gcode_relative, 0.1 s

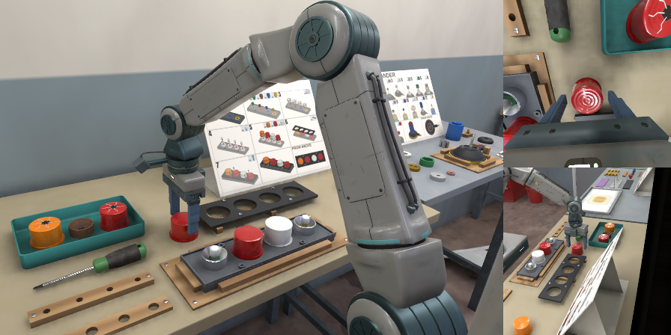R 557 66 902, 1 0 -100, 100 0 1, 78. Base. Camera -117 388 1351, 74 -55 -40, -57 -82 6

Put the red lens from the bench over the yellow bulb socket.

G91 G1 X-0.1 Y0.7 Z-1.8
